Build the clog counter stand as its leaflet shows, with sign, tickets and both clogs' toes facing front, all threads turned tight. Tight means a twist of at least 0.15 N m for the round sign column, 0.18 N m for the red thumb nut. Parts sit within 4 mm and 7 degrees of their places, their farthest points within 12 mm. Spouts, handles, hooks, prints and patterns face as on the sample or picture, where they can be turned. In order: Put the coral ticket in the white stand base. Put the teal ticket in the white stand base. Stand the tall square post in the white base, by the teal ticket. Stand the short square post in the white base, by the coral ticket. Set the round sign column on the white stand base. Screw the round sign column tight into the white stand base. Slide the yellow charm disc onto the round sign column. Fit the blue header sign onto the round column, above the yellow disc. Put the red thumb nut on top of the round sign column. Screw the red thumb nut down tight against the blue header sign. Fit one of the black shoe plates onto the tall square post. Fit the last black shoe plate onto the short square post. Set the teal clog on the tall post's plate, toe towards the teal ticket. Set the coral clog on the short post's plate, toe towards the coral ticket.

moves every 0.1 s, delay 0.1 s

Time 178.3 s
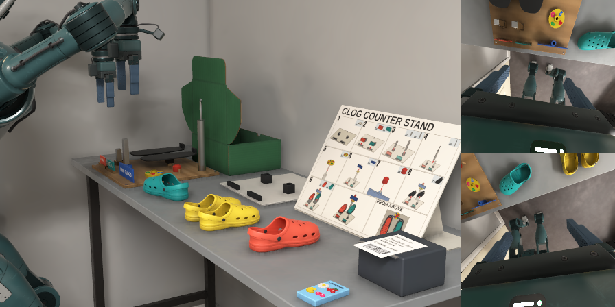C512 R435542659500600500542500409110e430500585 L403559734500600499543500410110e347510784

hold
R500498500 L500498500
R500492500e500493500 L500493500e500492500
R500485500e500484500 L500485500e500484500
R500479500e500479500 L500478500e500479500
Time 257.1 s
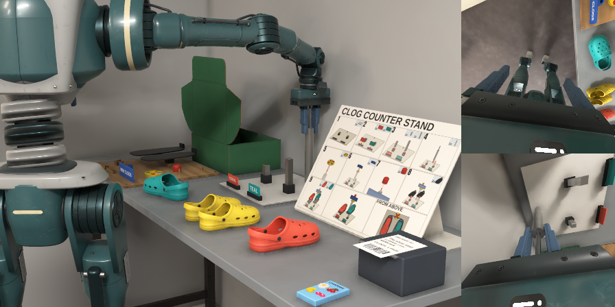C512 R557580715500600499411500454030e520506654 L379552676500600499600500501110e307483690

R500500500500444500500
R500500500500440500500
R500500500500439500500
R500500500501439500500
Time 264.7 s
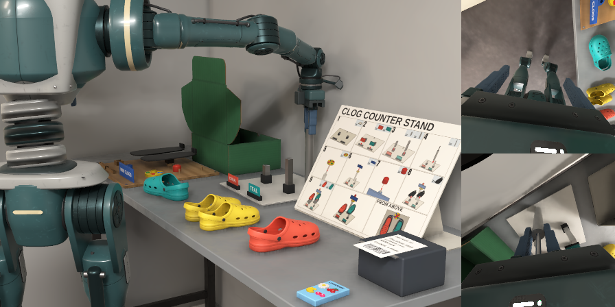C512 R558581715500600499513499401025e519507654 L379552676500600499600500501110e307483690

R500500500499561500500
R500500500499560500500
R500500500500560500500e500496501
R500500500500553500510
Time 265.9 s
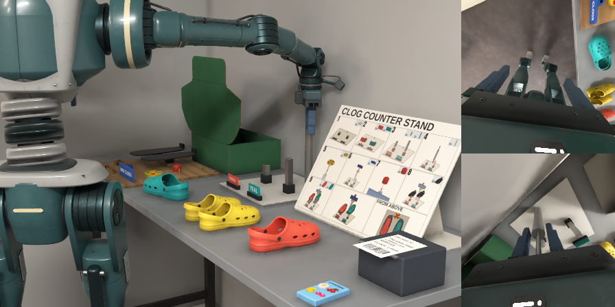C512 R558581715500600499516499401031e519507654 L379552676500600499600500501110e307482690

R500500500500464501500
R500500500500486500500
hold
hold
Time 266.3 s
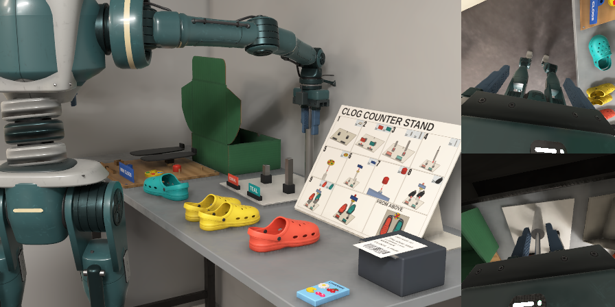C512 R558581715500600499556499417031e519507654 L379552676500600499600500501110e307482690

R500500500500521500489
R500500500500540500500e500495500
R500501500500548500500
R500500500500546500500
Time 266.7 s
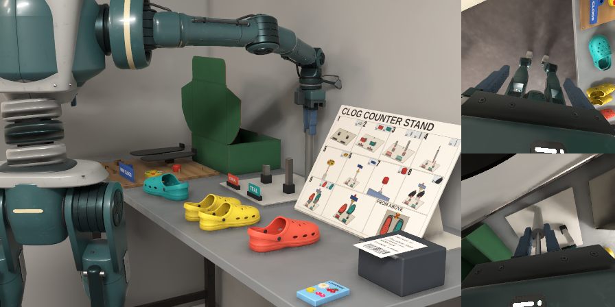C512 R557581715500600499522499402025e519507654 L379553676500600499600500501110e307482690

R500500500500535500500
R500500500500524500500
R500500500500518500500
R500500500500516500500
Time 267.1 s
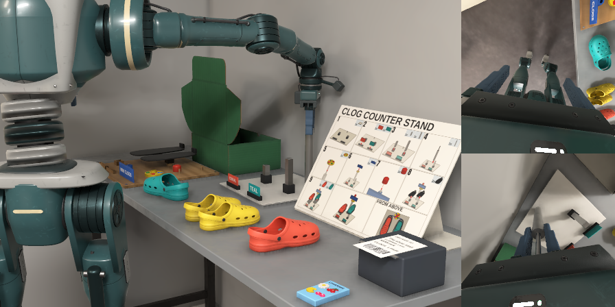C512 R557581715500600499474499403024e519506654 L379552676500600500600500501110e307482690

R500500500500516500500
R500500500500518500500
R500501500500529500500
R500501500500539500500
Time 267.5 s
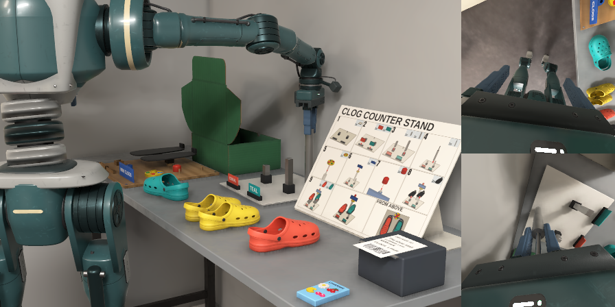C512 R557581715500600499449499414024e520506654 L379552676500600499600500501110e307482690

R501501500500534500500
R500500500500500500500
hold
hold
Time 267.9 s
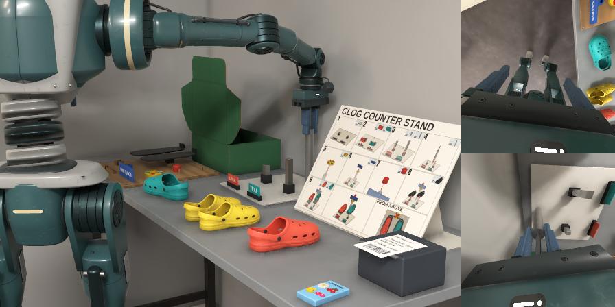C512 R557581715500600499430500429024e520506654 L379552676500600499600500501110e307482690

hold
hold
R500500501500501500492
R500500501500510500500
R500500500500520500500
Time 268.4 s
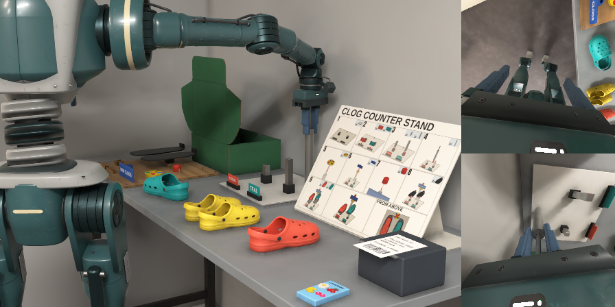C512 R557581715500600499429500429024e520506654 L379552676500600499600500501110e307482690

R500500500500526500500
R500500501500525500500
R500500501500516500500
hold
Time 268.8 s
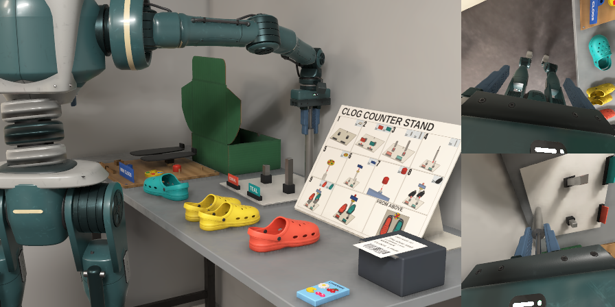C512 R557581715500600499410500456024e520506654 L379552676500600499600500501110e307482690

hold
R500500501500501500516
hold
hold
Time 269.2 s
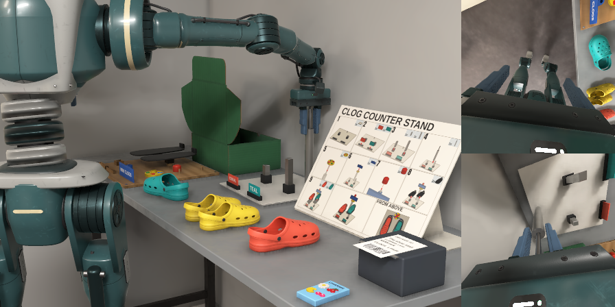C512 R557581715500600499409500459034e520506654 L379552676500600499600500501110e307482690

hold
hold
hold
R500486499
R500469499
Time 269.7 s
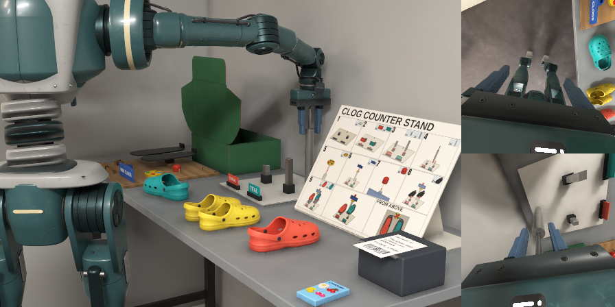C512 R557580715500600499409500459040e520506654 L379552676500600499600500501110e307482690

R500451499
R496443500501500500500
R477456498
R457475496
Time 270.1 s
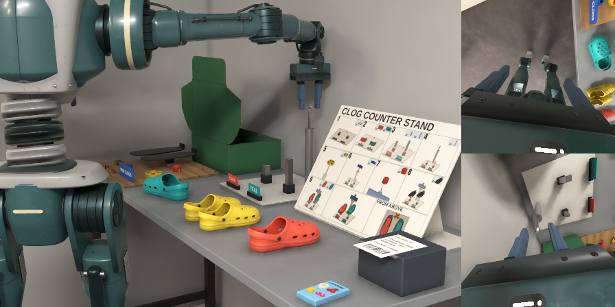C512 R556560715500600501409501459040e522500649 L379552676500600499600500501110e307482690

R443493495499499500500
R436506496499499501497
R433516496
R432521495e500501495
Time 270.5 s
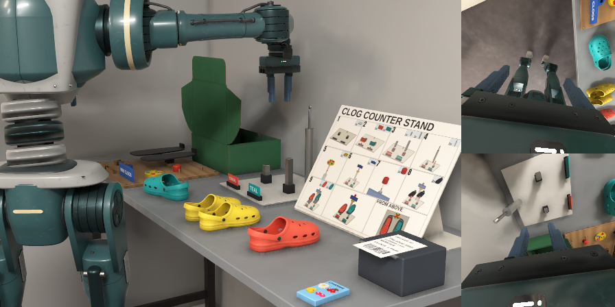C512 R531558713501600500409501458037e525500639 L379552676500600499600500501110e307482690

R432522495500499501500e499500501
R433522495e498500508
R434523500499499501500e495499520
R435524507
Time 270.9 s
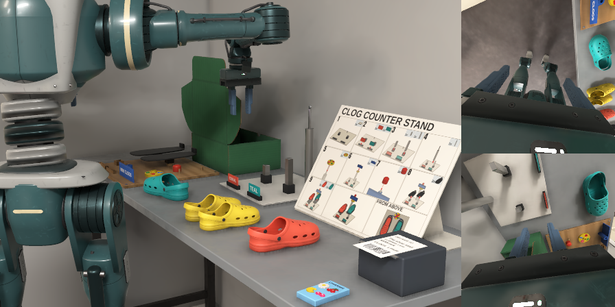C512 R503566711501600501410501457037e525500639 L379552676500600499600500501110e307483690

R439528516
R444532523
R447534527500499501500
R447534528
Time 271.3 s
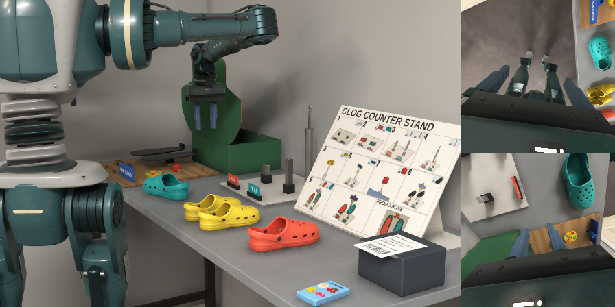C512 R478579719501600500410500457037e518501656 L379552676500600500600500501110e307482690

R447534528e464512549
R447534528
R449534528501499500500
R451534528
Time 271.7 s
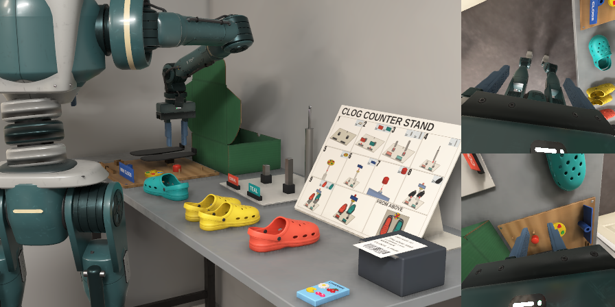C512 R455594730500600499410500456037e503506677 L379552676500600500600500501110e307482690

R458530524
R469525518
R483515510
R494506504
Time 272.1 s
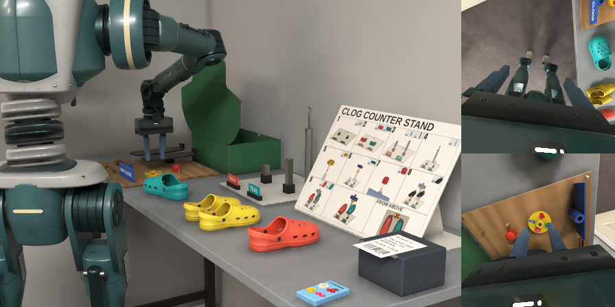C512 R439606739500600500411500455037e485516689 L379552676500600499600500501110e307482690

hold
R501500500500499500500
hold
hold
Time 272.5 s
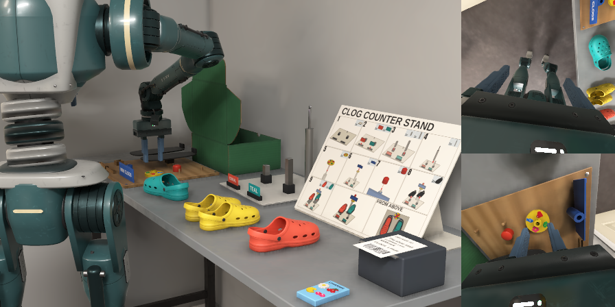C512 R438606739500600500411500454037e483517690 L379552676500600499600500501110e307482690

R500504500
R501509501
R501515501
R500518500
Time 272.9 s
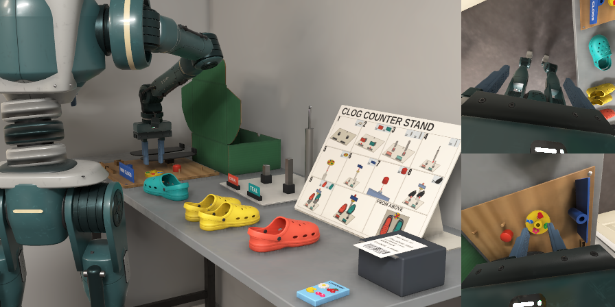C512 R438609739500600500411500454037e482518690 L379552676500600499600500501110e307482690

R500517500
R500512500
R500506500
R500502500
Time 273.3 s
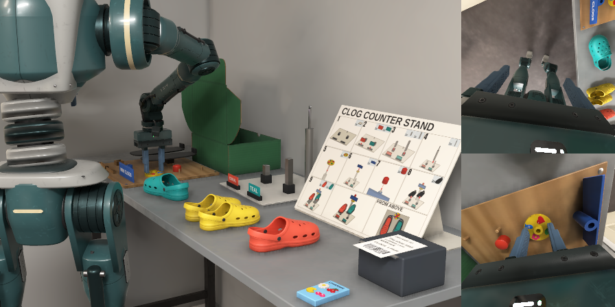C512 R438615739500600500411500454037e480522690 L379552676500600499600500501110e307482690

hold
hold
R500500500500500501463
hold
hold
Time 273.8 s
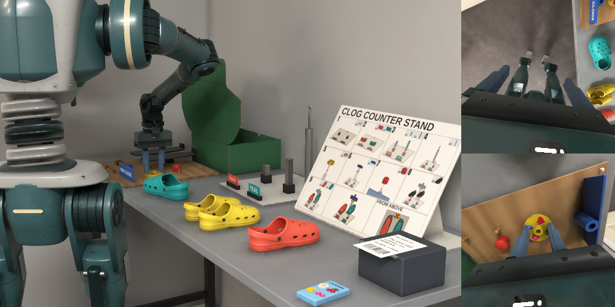C512 R438616739499600500411499454032e480522690 L379552676500600499600500501110e307482690

hold
hold
hold
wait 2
R504486497500499499500
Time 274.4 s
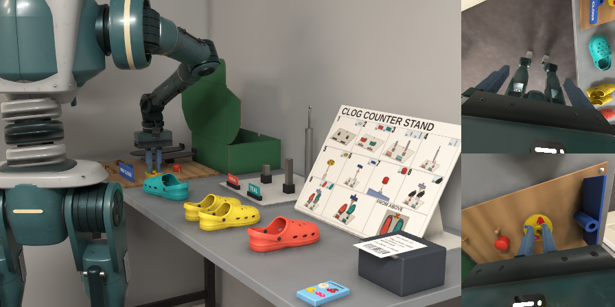C512 R438616739499600500411499454016e480522689 L379552676500600499600500501110e307482690

R509472492500497499500
R522462481500493500500e535471487
R534460470500488501500
R541460463500485501500
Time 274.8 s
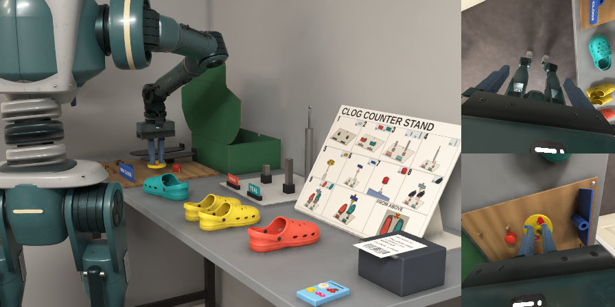C512 R443605736500600501414501450016e488515687 L379553676500600499600500501110e307483690

R544462460499484500500
R547465461499483499500
R549466464499482499500
R553466472499482500500
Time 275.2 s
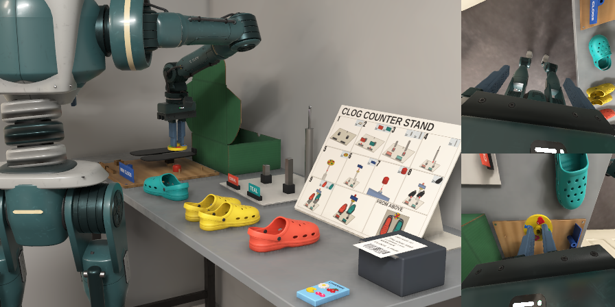C512 R462589720500600501428500431016e510504670 L379552676500600499600500501110e307483690

R558466480499482500500
R562468488500481500500
R563470492500481500500
R565473494500481499500
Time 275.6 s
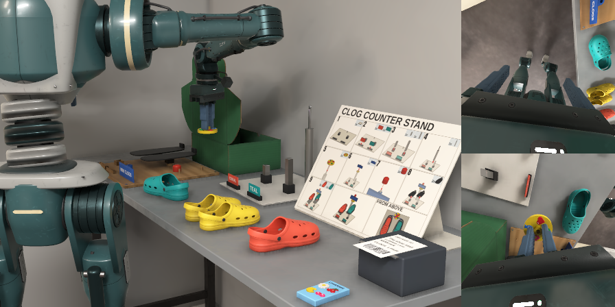C512 R486574711499600501449500414016e522501648 L379552676500600499600500501110e307483690

R566475495500480499500
R567477495500480499500
R567477494500480499500
R566477494500480499500
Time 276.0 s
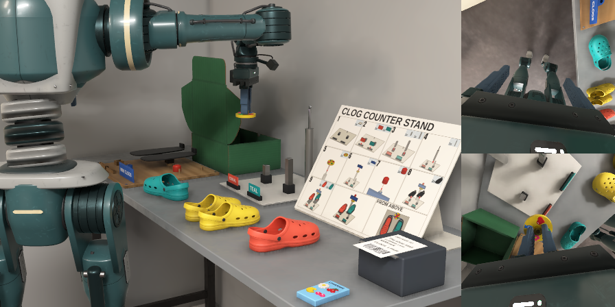C512 R514563709499600500475500403016e526501635 L379552676500600499600500501110e307483690

R566478494500480499500
R566483494500480499500e498495505
R564488495500480499500e497493512
R553494497500484499500e496493516
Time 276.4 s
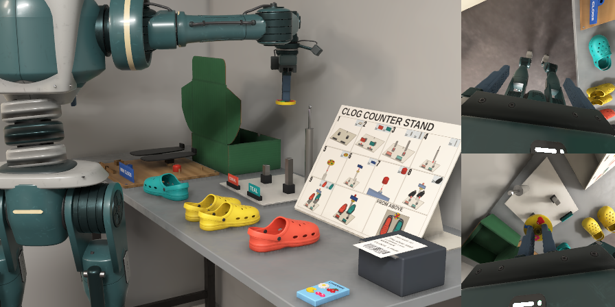C512 R542554706499600500504500400016e526501633 L379552676500600500600500501110e307482690

R538498498500488498500
R520499500
R507500500500498499500
hold
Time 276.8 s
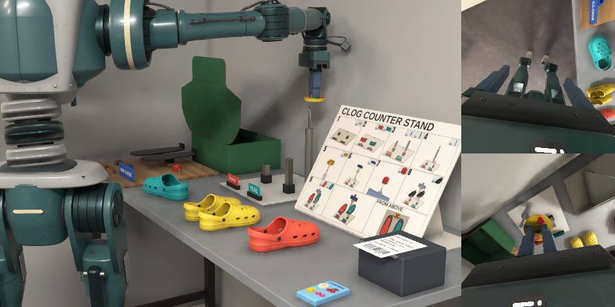C512 R559553705499600500522500402016e525499639 L379552676500600499600500501110e307482690

hold
hold
hold
R498501506
R496503513
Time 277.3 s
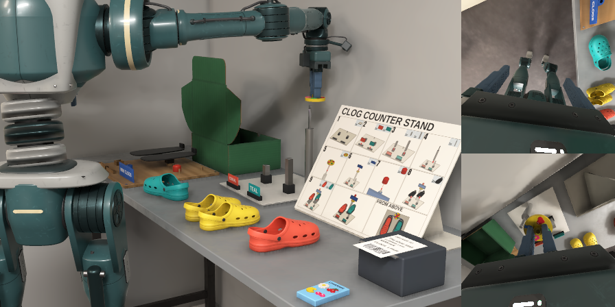C512 R560553705500600500522500402016e525499639 L379552676500600499600500501110e307482690

R495504520
R494505523500499499500
R495507519
R498508511
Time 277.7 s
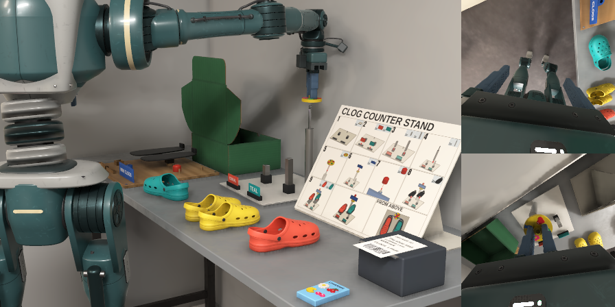C512 R558554713500600500523500403016e523498646 L379552676500600499600500501110e307482690

R500510504500500500500
R500511501
hold
R499502500
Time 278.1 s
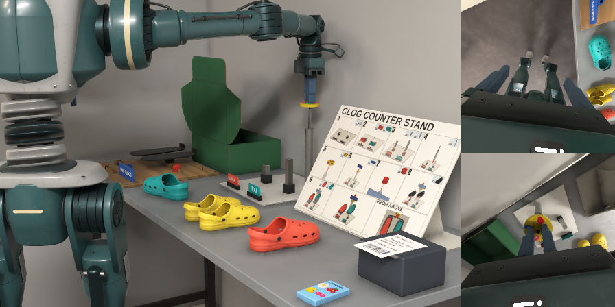C512 R557559716500600500523500403016e521499650 L379552676500600499600500501110e307482690

hold
R500500500
hold
R500501500
R500505500
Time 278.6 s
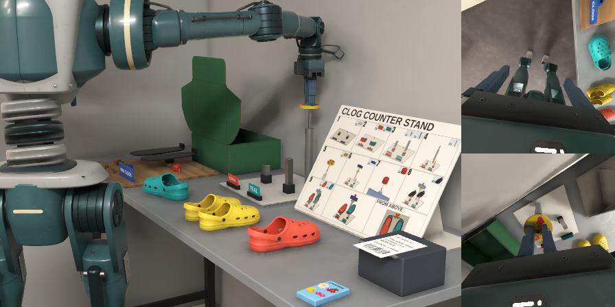C512 R557559716500600500523500403016e521499650 L379552676500600499600500501110e307482690

R500509500
R500508500
R500506500499500500500
hold
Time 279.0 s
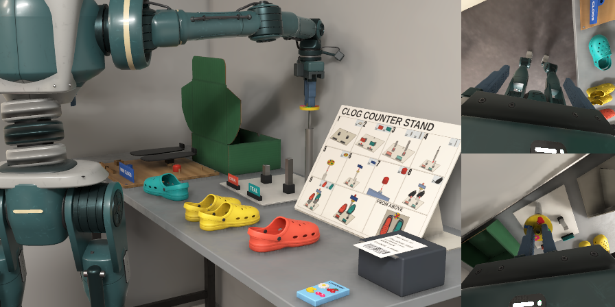C512 R557560716501600500523500403016e521500650 L379552675500600500600500501110e307482690

R500506500499500501500
hold
hold
R501503501500496500500
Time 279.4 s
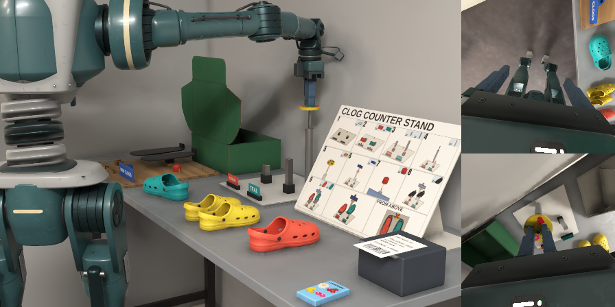C512 R557560716500600499523499403016e521500651 L379552675500600500600500501110e307482690

R502501501500494500500
R500501501500502500500
R498502501500510500500
R498501499500503500500
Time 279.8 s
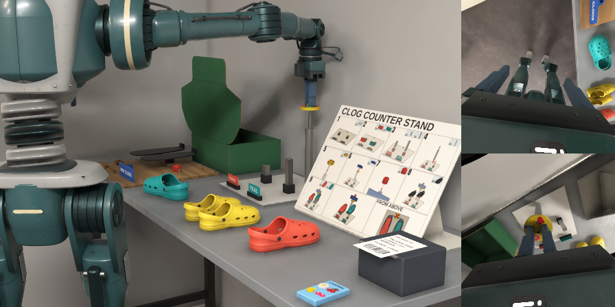C512 R557561716500600499525499403016e521500651 L379552676500600499600500501110e307482690

R499501498500492501500
R500502499500494501500
R500503501500502500500
R500502501500504500500
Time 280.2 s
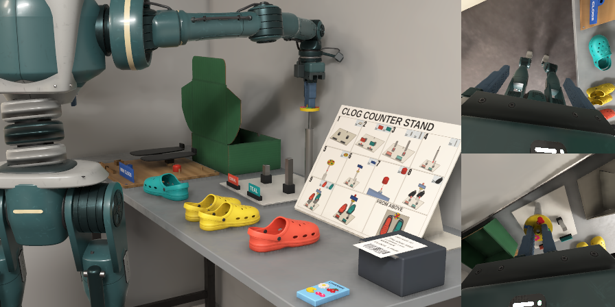C512 R557561715500600499526499403016e521500650 L379552676500600499600500501110e307482690

hold
hold
R500509500
R500517500
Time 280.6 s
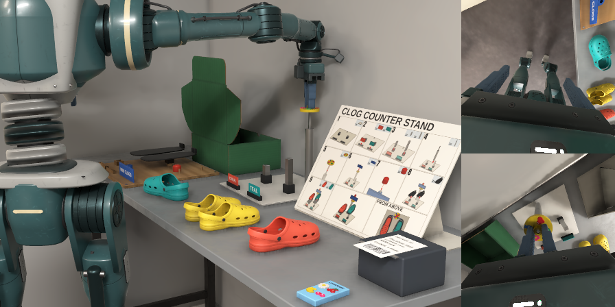C512 R557562716500600499523499403016e521500651 L379552676500600499600500501110e307482690

R500521500
R500520500
R500520500
R500519500
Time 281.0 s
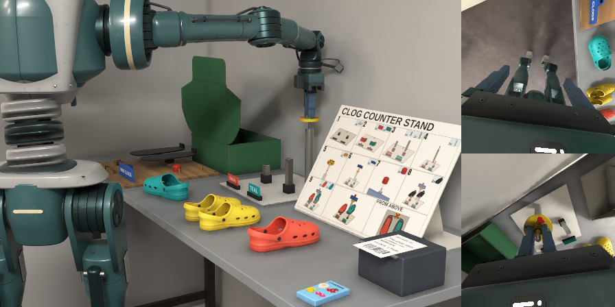C512 R557570716500600499523499403016e521503651 L379552676500600499600500501110e307482690

R500512500
hold
hold
R500501500500500500517
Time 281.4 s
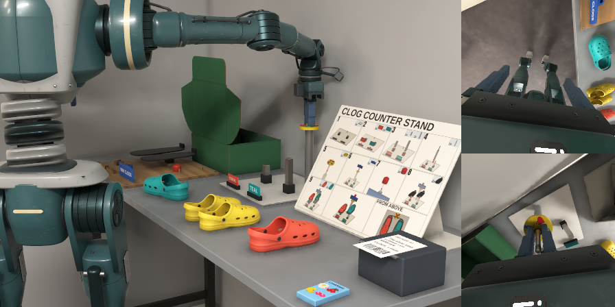C512 R557575715500600499523499403016e520504652 L379552676500600499600500501110e307482690

hold
hold
hold
hold
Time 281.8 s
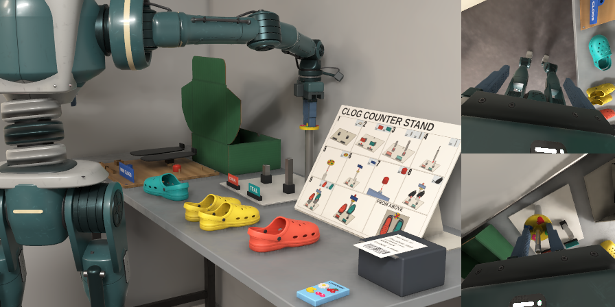C512 R557575715500600499523499403033e520504652 L379552676500600499600500501110e307482690

hold
R500485500
R498469500500501500500
R489459497501503500500
R478461493501506500500
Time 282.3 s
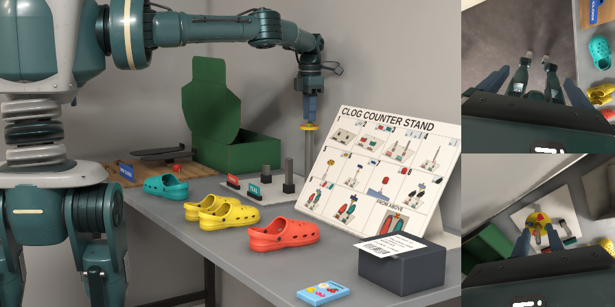C512 R557569716500600499522499403033e521502651 L379552676500600499600500501110e307482690

R462482488500510500500
R448506484500513501503
R440519482500515501500
R437522481499516501500
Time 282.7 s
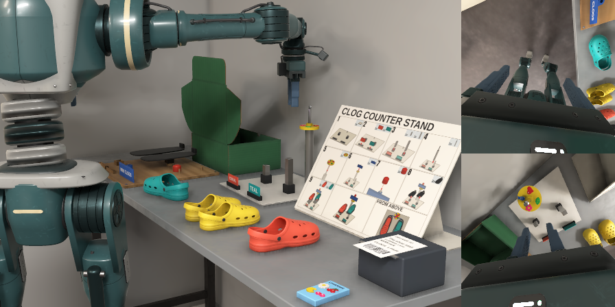C512 R542560711501600500509500400036e525501638 L379552676500600499600500501110e307482690

R434523485499517501500
R433524491500518501500
R433524502500518501500e498497516 Le500501500
R434523511499517501500
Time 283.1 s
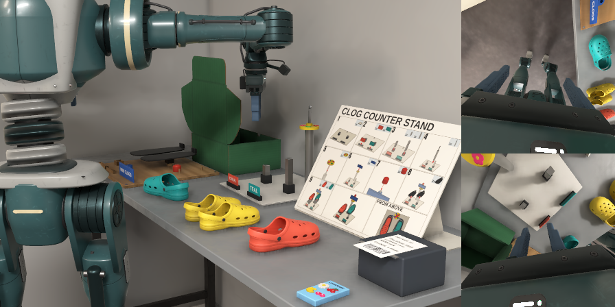C512 R514570704501600500484501401036e526503631 L379552676500600499600500501110e307482690

R435521517499518501500
R436523518500518501500
R436522519500518501500
R436521518500518501500
